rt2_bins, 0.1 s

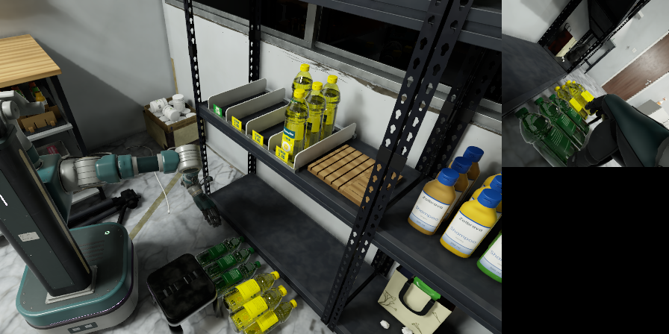R 101 -576 210, -42 -5 -91, -80 -45 39, 91, tips 15 -6 124, 21 100 126, 4 100 125, -12 101 122, -28 100 105. Base. Camera -889 -469 1360, 74 -22 -64, -27 -96 1

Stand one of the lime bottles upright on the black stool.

0 123 128 110 126 133 122 12 128 128 128 128 128 128 128 128 128 128 128 128 128 128 128 128 128 128
